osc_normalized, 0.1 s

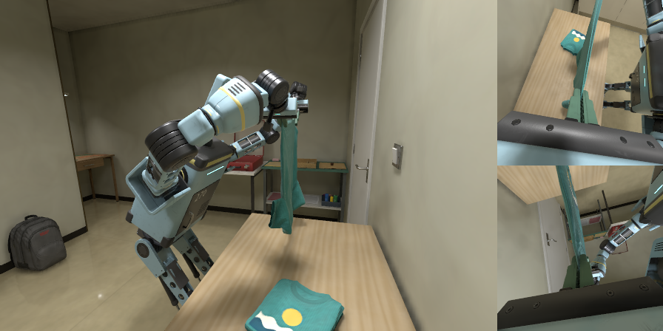R 490 -102 1322, 1 87 -50, -100 1 0, 3. L 492 206 1315, 0 -62 -78, -100 0 0, 3. Base. Camera 630 -933 1346, -31 93 -20, 95 31 -2

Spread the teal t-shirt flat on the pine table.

[0.000, 0.000, 0.000, 0.000, 0.000, 0.000, 0.99, 0.000, 0.000, 0.000, 0.000, 0.000, 0.000, 1.00, 0.000, 0.000, 0.000]
